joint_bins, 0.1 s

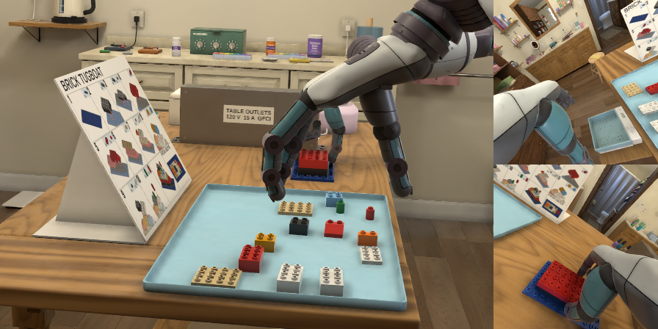R joints 143 70 -114 107 74 -49 34, 772 -389 41, -1 0 -100, 99 16 -1, 39, tips 22 17 152, 21 97 154, 9 55 78. L joints 104 98 -50 123 76 -78 46, 581 543 215, 0 0 -100, -94 -33 0, 119, tips 22 14 152, 30 -130 154, 6 -130 154. Torso joints 281. Base. Camera 458 1436 438, 24 -94 -23, -97 -26 4

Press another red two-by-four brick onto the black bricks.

129 127 128 128 128 125 128 83 128 127 128 128 128 128 128 128 128 128 128 128 128 128 128 128 255 128 128 128 128 128 128 128 128 128 128 128 128 128
